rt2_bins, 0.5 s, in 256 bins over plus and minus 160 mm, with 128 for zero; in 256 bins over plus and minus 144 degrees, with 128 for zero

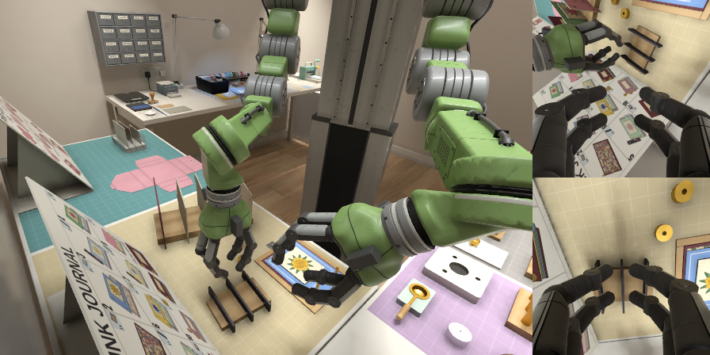R 565 -43 77, 2 4 -100, -90 43 0, 17, tips 18 -16 146, 18 17 146, -18 17 147, -18 -16 147. L 616 119 207, 7 -71 -70, 7 70 -71, 36, tips 18 28 146, 18 -25 146, -18 -24 146, -18 24 146. Base. Camera 903 220 518, -76 -42 -49, -50 86 5

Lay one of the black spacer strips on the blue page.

0 109 147 130 128 128 128 221 128 128 128 128 128 128 128 128 128 128 128 128 128 128 128 128 128 128 184 128 128 128 128 125 128 128 125 128 128 131 128 128 128 128
